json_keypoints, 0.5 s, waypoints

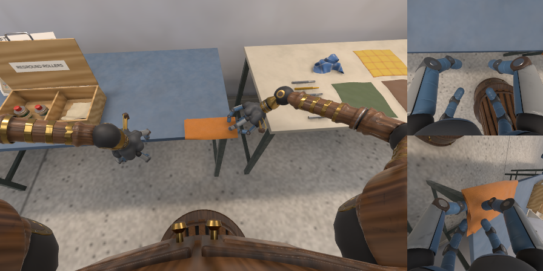R 623 -201 15, 0 66 -75, 72 52 46, 48, tips 0 -33 179, 34 0 179, 0 34 179, -35 0 179. L 499 275 59, 34 0 -94, 66 -71 24, 90, tips 0 55 179, 55 0 179, 0 -55 179, -55 0 179. Base. Camera 104 -5 793, 51 -4 -86, -7 -100 0
{"right": {"points": [622.9, -280.8, 104.4, 599.0, -218.7, -1.0, 647.7, -183.5, 30.5], "thumb": [0.0, -33.2, 179.2], "index": [34.2, -0.2, 179.0], "middle": [0.0, 34.2, 179.0], "ring": [-34.6, 0.1, 179.0]}, "left": {"points": [458.4, 274.7, 171.9, 535.5, 235.5, 72.2, 462.9, 313.7, 45.9], "thumb": [0.0, 54.8, 178.9], "index": [54.7, 0.4, 178.8], "middle": [0.1, -54.7, 178.9], "ring": [-54.8, -0.2, 178.9]}, "base": [0.0, 0.0, 0.000]}

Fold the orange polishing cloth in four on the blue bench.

{"right": {"points": [623.1, -284.5, 107.7, 606.2, -216.5, 7.3, 641.0, -191.5, 30.1], "thumb": [0.0, -23.6, 179.3], "index": [24.0, -0.2, 179.1], "middle": [0.0, 23.8, 179.2], "ring": [-24.5, 0.1, 179.1]}, "left": {"points": [458.3, 274.7, 171.7, 535.6, 235.9, 72.1, 463.3, 314.1, 45.9], "thumb": [0.0, 54.5, 178.8], "index": [54.8, 0.4, 178.8], "middle": [0.1, -54.8, 178.8], "ring": [-54.9, -0.2, 178.9]}, "base": [-0.5, 0.1, 0.000]}
